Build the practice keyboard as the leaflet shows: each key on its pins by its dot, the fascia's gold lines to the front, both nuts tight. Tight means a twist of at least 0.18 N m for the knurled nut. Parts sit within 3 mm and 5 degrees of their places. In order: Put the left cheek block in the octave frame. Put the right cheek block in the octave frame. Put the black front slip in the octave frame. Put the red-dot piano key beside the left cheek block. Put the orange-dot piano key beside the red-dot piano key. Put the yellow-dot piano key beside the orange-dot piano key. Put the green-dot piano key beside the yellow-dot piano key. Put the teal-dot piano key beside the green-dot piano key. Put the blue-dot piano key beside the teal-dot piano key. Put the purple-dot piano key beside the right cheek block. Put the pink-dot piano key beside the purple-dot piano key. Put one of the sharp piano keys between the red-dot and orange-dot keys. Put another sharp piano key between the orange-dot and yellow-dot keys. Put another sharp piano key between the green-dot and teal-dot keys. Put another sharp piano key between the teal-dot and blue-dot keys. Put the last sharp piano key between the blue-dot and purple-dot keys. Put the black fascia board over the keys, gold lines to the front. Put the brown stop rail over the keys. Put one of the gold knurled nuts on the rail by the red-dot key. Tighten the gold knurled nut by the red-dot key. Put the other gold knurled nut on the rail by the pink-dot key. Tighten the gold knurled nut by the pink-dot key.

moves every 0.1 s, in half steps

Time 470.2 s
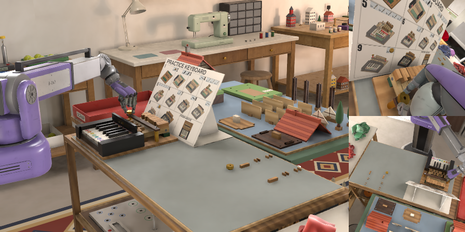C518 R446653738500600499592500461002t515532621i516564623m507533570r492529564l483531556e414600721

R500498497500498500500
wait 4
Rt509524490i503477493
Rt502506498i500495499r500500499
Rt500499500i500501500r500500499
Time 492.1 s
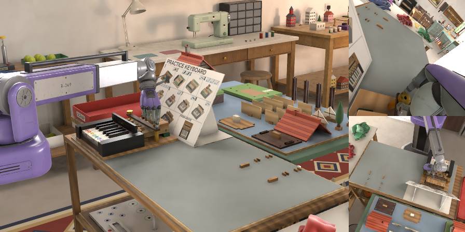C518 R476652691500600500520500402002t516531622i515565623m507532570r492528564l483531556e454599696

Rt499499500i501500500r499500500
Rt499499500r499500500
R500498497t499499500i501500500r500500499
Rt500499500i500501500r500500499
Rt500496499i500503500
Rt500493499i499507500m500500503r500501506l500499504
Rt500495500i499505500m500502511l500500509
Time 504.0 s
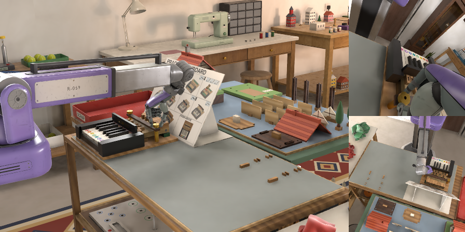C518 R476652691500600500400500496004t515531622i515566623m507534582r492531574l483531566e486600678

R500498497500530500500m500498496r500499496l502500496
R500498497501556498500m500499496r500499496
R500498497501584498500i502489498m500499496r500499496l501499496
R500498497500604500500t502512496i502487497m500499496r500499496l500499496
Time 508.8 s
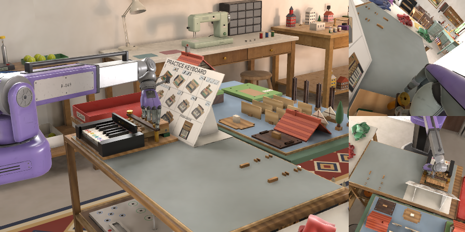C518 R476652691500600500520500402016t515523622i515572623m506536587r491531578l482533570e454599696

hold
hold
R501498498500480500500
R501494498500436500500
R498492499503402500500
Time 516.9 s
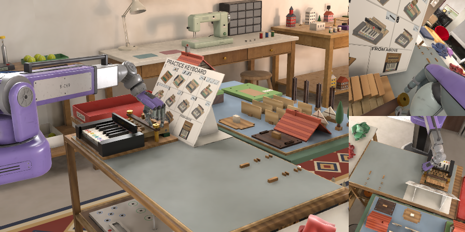C518 R477652691499600500596501472015t515524622i515571623m506536587r492531578l482532570e437598674

R498496496503388500500
R498498496503390500500
R500498497504390498500
R500498497504392498500
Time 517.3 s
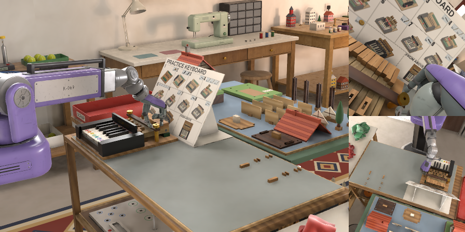C518 R476652691499600499586502551015t515524622i515571623m506536587r492531578l482532570e440598654

R503496497503396500500
R503496497504396501500
R503498497504392501500
R503498497504390501500
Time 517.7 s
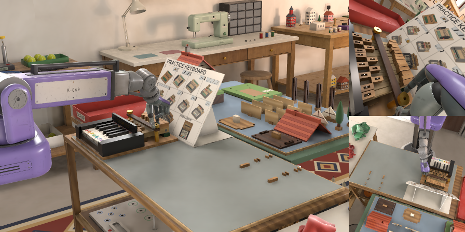C518 R476652691500600499526501597015t515524622i515571623m506536587r492531578l482532570e455598646

R501496498503386503500
R501496498502386501500
R501498498500388503500
R501498498500388503500
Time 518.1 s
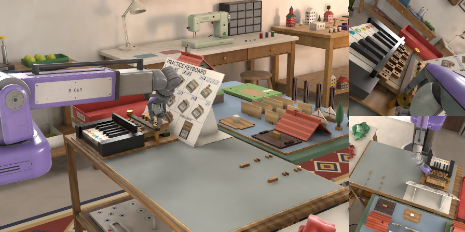C518 R476652691501600500446501584015t515524622i515571623m506536587r492531578l482532570e475599653

R501496498500386503500
R501498498499386502500
R501502498499388502500
R501502498499410502500t500503500i500497500
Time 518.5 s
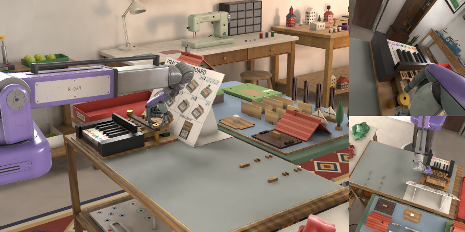C518 R476652691501600501401501517015t515524622i515571623m506536587r492531578l482532570e486599672

R500500500497452503500t500505500i500496500
Rt500505500i500495500
Rt500504500i500494499
R500498497500500500500t500504500i501495499
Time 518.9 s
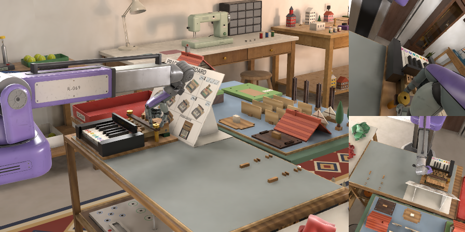C518 R476652691499600500400499496008t515529622i515567623m506536587r492531578l482532570e487600678

R500498497t500504500i500501500
Rt500502499i500499500
Rt501510496i501490498m500499497r500499497l501500498
Rt502518493i503480495m500498496r500499496l502499496
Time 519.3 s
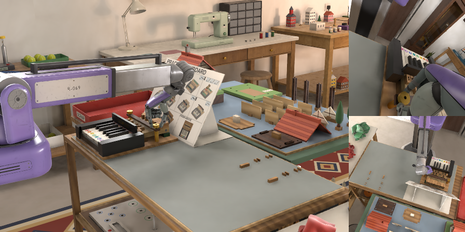C518 R477653691500600500400500496005t515531621i515566623m506536586r492531577l482532569e487600678

Rt502520492i503477494m500498496r500499496
R500498497500510500500t502520492m500498496r500499496l502499496
R500498497500532500500m500498496r500499496l502500496
R500498497500560500500m500499496r500499496l501499496
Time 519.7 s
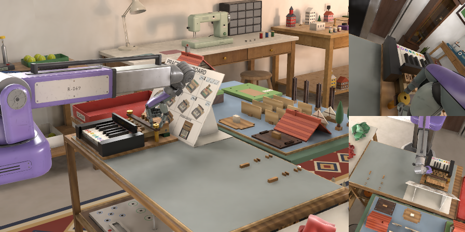C518 R476653691500600500401500512003t515531621i515564623m506533580r492530573l484531564e487600676

R500498497501586498500m501499496r500499496l501499496
R500498497501604498500m501499496r500499496l500500497
R500498497500610500500m500499496r500499496
R500498497502612501500i503480494m500499496r500499496l500500498
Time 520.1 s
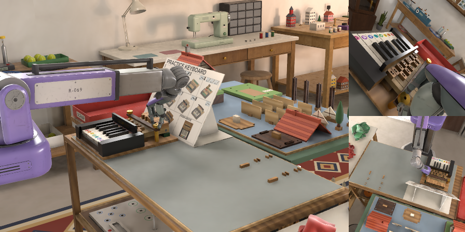C518 R476653691499600499429500570002t515531621i515564622m507533576r492529569l483530560e480600658

R500498497501612498500m500499496r500499496l500500498
R500498497501614498500
R500498497501612498500m500500497r500500497l500501499
R500498497501610496500
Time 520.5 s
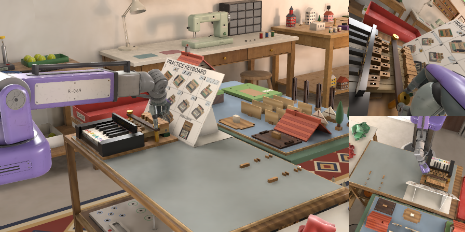C518 R476653691498600499504501600002t515531621i515564622m507532572r492528566l483530557e462599647

R500498497501606496500
R498496499500604497500t503520492m500500498r500501498
R498496499500602497500
R498498499500602497500
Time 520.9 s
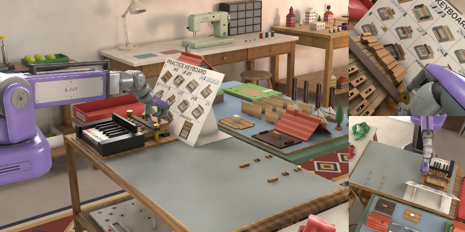C518 R476653691498600500579501562002t515531621i515565622m507532570r492529564l483531557e444599650

R498498499500604497500
R501496498498610499500
R501496498497614497500
R501496498497614497500
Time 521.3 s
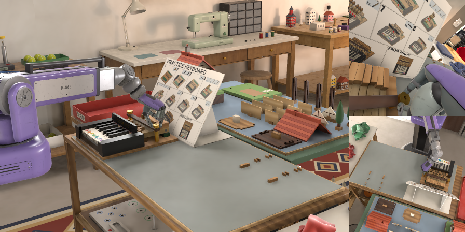C518 R476653691499600501600501496002t515531621i515564622m507532570r492529564l483531557e436599666

R501496498497612497500
R501496498497612500500
R501496498497614500500
R501496498497610500500
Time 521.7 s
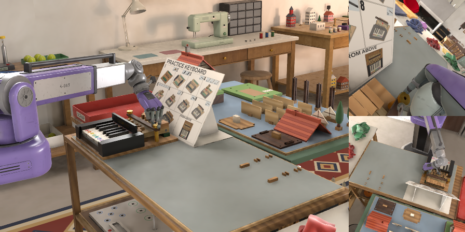C518 R476653691501600502557501418002t515531621i515564622m507532570r492529564l483531557e443599687

R501496498496590502500
R501496498497564503500
R501496498499536502500t505521492l501500500
hold
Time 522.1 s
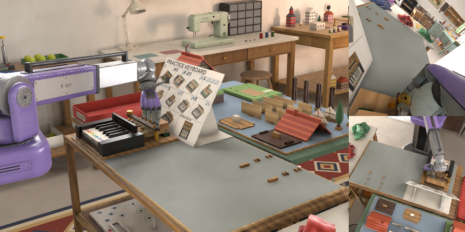C518 R476653691500600500521500402002t514531621i515564622m507532570r492529564l483531557e454600696

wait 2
Rt502511497i501490498
Rt499500500i500501500r500500501
Rt500499500r500500501
Rr500500499
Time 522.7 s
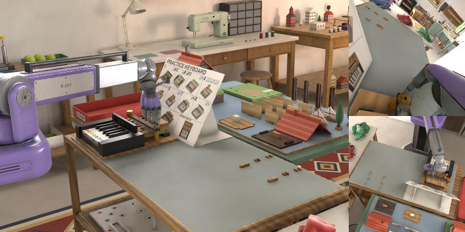C518 R477653691500600500520500402005t514529622i515566623m507532570r493529565l483531557e454600696

Rt501500500i500501500r500500499
Rt501499500
Rt501497499i500503500
Rt500497499
Rt500496500m500500503r499500503l500500502
Ri500502500m500501507r499499505l499500508
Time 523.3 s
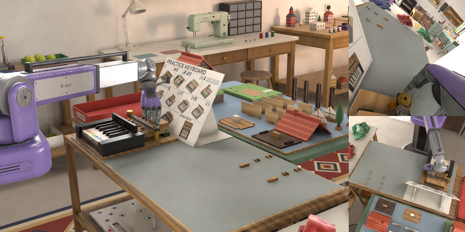C518 R477652691500600500520500402009t514526621i515569623m507532570r493529564l483531557e454600696

R500496497500474500500r499501509l499500506
R500494497502428501500i500502500m499503511r499501506l500501509
R497492497502396501500m499502507r500501504
R498494496501382498500m499502506r500502505l500502506
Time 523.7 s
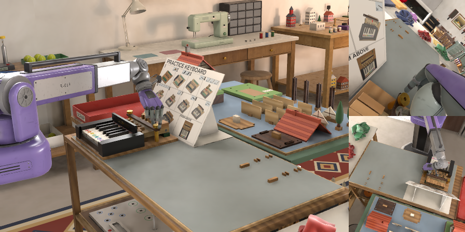C518 R477652691499600500560501420014t514524622i515571623m506534581r492529574l482531566e445599689

R498496496501382498500m500501503r500501503l500501504
R497496497501380498500m500501503
R498498499503380497500m500501503r500501501l500500502
R500498497504382498500m500501503
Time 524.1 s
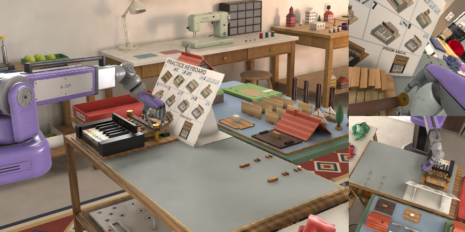C518 R476652691499600499600501496014t514524622i516572623m506535585r492531578l482532569e436598668

R500498497503386500500
R501496496504392498500
R501496496504396498500
R501498496504398501500
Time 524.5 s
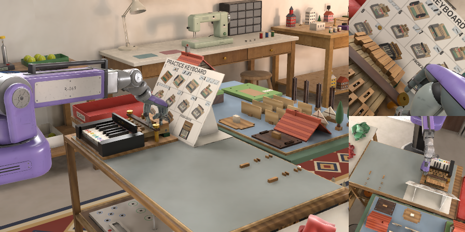C518 R476652691500600499572501569015t514524622i515571623m506536587r492531578l482532570e443598650

R503498497504396501500
R503496497504392501500
R501496498502386501500
R501500498502380501500
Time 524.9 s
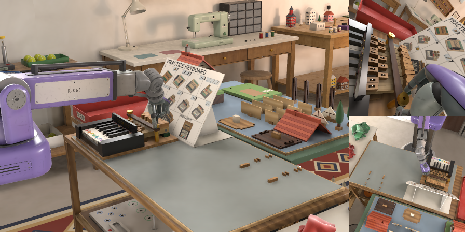C518 R476652691501600499501501600015t514524622i515571623m506536587r492531578l482532570e461598647

R501504498503386503500t501501500i500502500
R501502498502424504500t501504500i500499500
R501498498
R500498497500494503500t500504500
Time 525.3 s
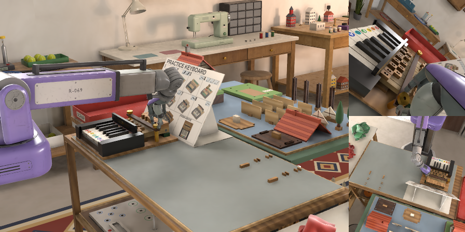C518 R476652691500600500448500586012t515527622i516571623m506536587r492531578l482532570e475599653

R500498497t500503500
Rt500503500
Rt500499500
Rt500498500
hold
Rt500501500i500503500
Rt500508498i500496500m500500498r500499498l501500499
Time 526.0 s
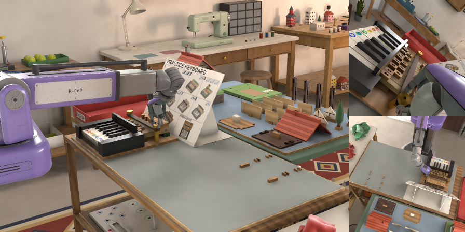C518 R476652691499600500448500585011t515527622i516571623m506536587r492531578l482532570e475599653

Rt500502500i500501500m500501500r499500500l500501501
Rt500499500i500499500
Ri500498500m500500501
Ri499499500
Ri499498500r500500499l501500500
